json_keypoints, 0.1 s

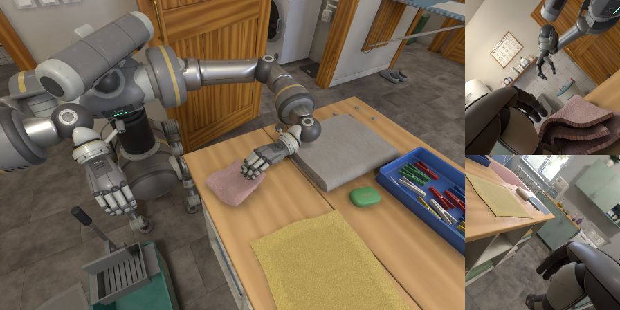R 634 -30 112, 20 4 -98, 96 20 21, 30, tips 13 18 104, 17 61 106, 3 60 105, -11 61 103, -23 63 92. L 648 285 53, 6 -60 -80, -8 79 -61, 42, tips 13 -11 105, 18 -65 105, 3 -65 105, -11 -65 102, -23 -69 92. Camera 982 64 563, -60 30 -74, 44 90 0
{"right": {"points": [610.2, -35.0, 229.0, 610.4, -35.0, 106.4, 658.3, -24.9, 116.7], "thumb": [12.8, 17.9, 104.3], "index": [17.5, 61.0, 105.7], "middle": [3.2, 60.2, 105.2], "ring": [-10.6, 61.5, 102.5], "little": [-23.3, 62.9, 91.6]}, "left": {"points": [640.6, 357.4, 148.3, 645.9, 309.4, 34.2, 650.8, 260.6, 71.6], "thumb": [12.6, -10.8, 104.6], "index": [17.9, -65.1, 105.4], "middle": [3.4, -65.0, 105.4], "ring": [-10.6, -65.3, 102.3], "little": [-23.2, -68.8, 91.9]}}

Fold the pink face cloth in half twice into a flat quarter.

{"right": {"points": [610.3, -35.0, 229.0, 610.7, -35.0, 106.4, 658.1, -25.0, 116.6], "thumb": [12.8, 18.5, 104.2], "index": [17.4, 61.1, 105.6], "middle": [3.2, 60.2, 105.3], "ring": [-10.7, 61.3, 102.5], "little": [-23.2, 63.1, 91.6]}, "left": {"points": [640.9, 359.1, 146.7, 646.4, 308.3, 34.9, 650.7, 266.1, 67.0], "thumb": [12.6, -15.2, 104.6], "index": [17.9, -60.1, 105.4], "middle": [3.4, -60.0, 105.4], "ring": [-10.6, -60.3, 102.3], "little": [-23.1, -62.5, 91.5]}}
